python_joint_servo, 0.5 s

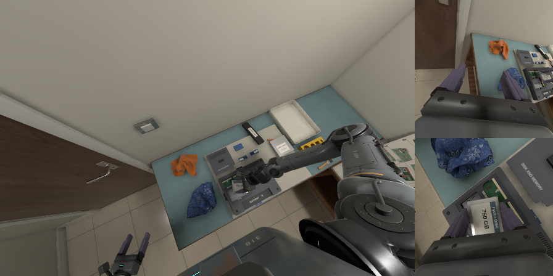R joints 40 59 -116 104 -8 -11 -133, 181 -215 110, 1 46 -89, 90 -39 -20, 69. L joints -48 81 -48 120 47 4 -123, 181 333 259, 70 -38 -61, -29 -93 24, 80. Torso joints 705. Base. Head -25 68. Camera 212 -24 1013, 34 -16 -93, -42 -91 0
right.servo_j([0.694, 1.037, -2.030, 1.823, -0.141, -0.198, -2.326])
right.gripper.move(0.069)
left.servo_j([-0.844, 1.419, -0.846, 2.088, 0.820, 0.061, -2.146])
left.gripper.move(0.080)
torso.move(0.705)
base.move(0.000, 0.000, 0.000)
head.move(-0.436, 1.186)

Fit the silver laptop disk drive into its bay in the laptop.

right.servo_j([0.631, 0.986, -2.111, 1.759, 0.040, -0.059, -2.793])
right.gripper.move(0.063)
head.move(-0.435, 1.187)
